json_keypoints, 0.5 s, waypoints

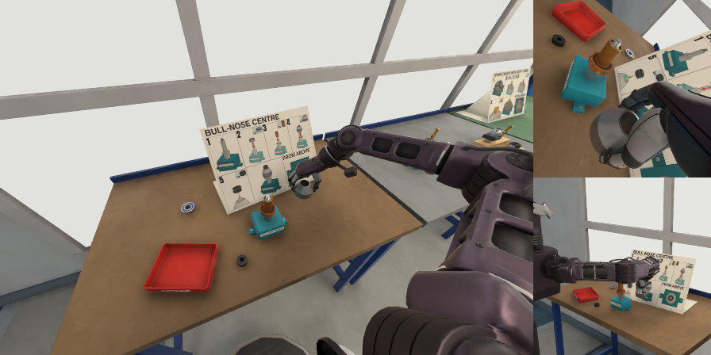R 458 -286 119, 0 0 -100, 46 89 0, 50, tips 13 8 105, 20 71 105, 5 71 105, -8 36 47, -18 35 43. Base. Camera 129 -34 526, 69 -26 -67, -36 -93 0
{"arm": {"points": [457.9, -286.7, 238.7, 441.9, -317.5, 118.5, 474.1, -254.9, 118.8], "thumb": [12.7, 8.3, 104.7], "index": [20.0, 71.4, 105.4], "middle": [5.4, 71.2, 105.1], "ring": [-8.2, 35.6, 46.8], "little": [-18.4, 35.0, 43.0]}, "base": [0.0, 0.0, 0.000]}

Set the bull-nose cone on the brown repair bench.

{"arm": {"points": [458.6, -291.4, 146.6, 444.8, -316.1, 26.7, 472.5, -267.6, 26.6], "thumb": [14.4, 37.9, 98.4], "index": [18.3, 54.3, 103.3], "middle": [5.3, 55.3, 101.2], "ring": [-8.3, 35.0, 47.3], "little": [-17.9, 34.3, 43.0]}, "base": [-0.1, 0.1, 0.000]}
